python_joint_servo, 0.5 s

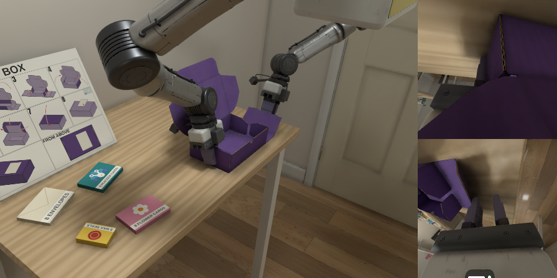R joints 16 51 -72 106 52 -43 49, 274 -198 838, -1 43 -90, 1 -90 -43, 24. L joints 49 31 -113 98 60 -60 80, 267 139 821, -27 -1 -96, 1 -100 1, 6. Torso joints 707. Base. Camera -238 873 1408, 50 -71 -51, -80 -60 5
right.servo_j([0.287, 0.899, -1.260, 1.844, 0.912, -0.749, 0.855])
right.gripper.move(0.024)
left.servo_j([0.864, 0.547, -1.973, 1.714, 1.045, -1.039, 1.392])
left.gripper.move(0.006)
torso.move(0.707)
base.move(0.000, 0.000, 0.000)

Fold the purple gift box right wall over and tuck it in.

right.servo_j([0.286, 0.845, -1.247, 1.898, 0.840, -0.821, 0.939])
left.servo_j([0.854, 0.534, -1.973, 1.678, 1.101, -1.033, 1.349])
left.gripper.move(0.007)
